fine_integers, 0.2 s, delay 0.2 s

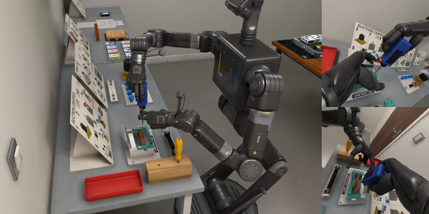R 452 -25 287, -2 0 -100, 34 94 -1, 36, tips 15 20 124, 24 71 125, 6 71 125, -10 43 56, -22 42 51. L 414 25 226, 0 -91 -42, -100 0 0, 76, tips 15 -1 124, 24 -92 126, 6 -92 125, -10 -40 66, -22 -39 59. Base. Camera 643 1067 964, -21 -81 -55, -97 24 2
45236,-2518,28721,-5361,-30726,34,3561,1549,2049,12425,2415,7098,12539,629,7121,12510,-1013,4337,5566,-2187,4171,5103,41401,2481,22585,15246,-15258,9730,7598,1525,-117,12426,2382,-9199,12561,605,-9230,12529,-990,-3979,6628,-2151,-3880,5927,0,0,0

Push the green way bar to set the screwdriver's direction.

45242,-2465,28793,-5364,-30716,44,2074,1938,5918,11013,2160,5013,11921,546,5233,11793,-1044,4283,5576,-2131,4127,5147,40947,1136,22554,15250,-15272,9724,7605,1530,-112,12424,2389,-9216,12560,606,-9213,12528,-994,-3985,6645,-2109,-3876,5993,1,-5,0
